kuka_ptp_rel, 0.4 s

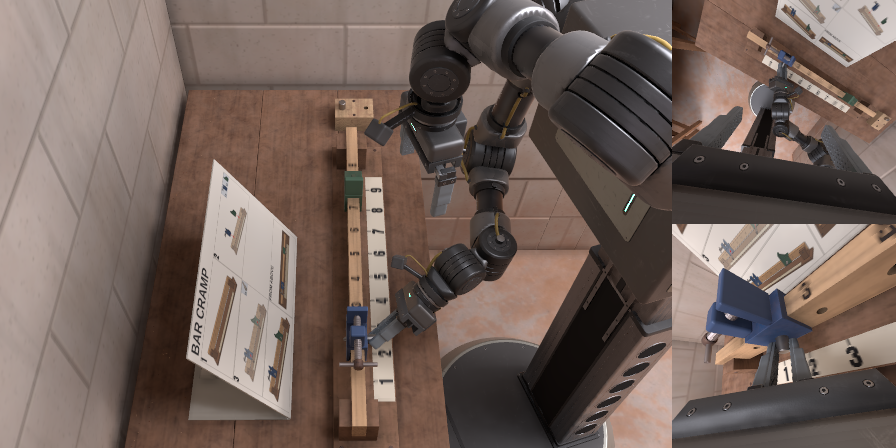R joints 4 12 -69 100 56 -42 -132, 436 -41 77, 81 16 -57, -24 -79 -56, 17. L joints 136 -7 -104 103 -58 40 -154, 384 -61 511, 0 0 -100, 0 -100 0, 110. Torso joints 923. Base. Camera 695 510 1251, -18 -57 -80, -95 30 1

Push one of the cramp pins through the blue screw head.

R: PTP_REL {A1 0.08, A2 -0.37, A3 0.12, A4 -0.31, A5 0.14, A6 -0.23, A7 -0.02}
R: GRIP(37.6)
L: PTP_REL {A1 -0.09, A2 0.01, A3 -0.19, A4 -0.20, A5 0.01, A6 0.04, A7 -0.26}
